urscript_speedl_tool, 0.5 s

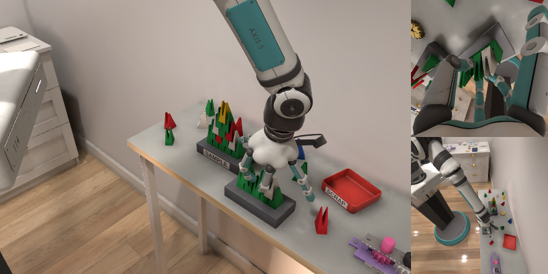R 125 553 620, -9 97 21, -75 7 -66, 31, tips 0 -24 147, 106 -34 135, 14 19 147, -14 18 146, -107 -35 135. Base. Camera 652, -1 58 82, 100 2 0

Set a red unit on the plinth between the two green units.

speedl(in_tool([-0.008, -0.003, -0.038, 0.00, 0.00, 0.00]), a=5)
rq_move(206)
set_thumb([0.000, 0.000, 0.000])
set_index([0.007, -0.002, -0.005])
set_middle([0.000, 0.000, 0.000])
set_ring([0.000, 0.000, 0.000])
set_little([-0.004, -0.001, -0.003])
set_base([0.000, 0.000, 0.000])
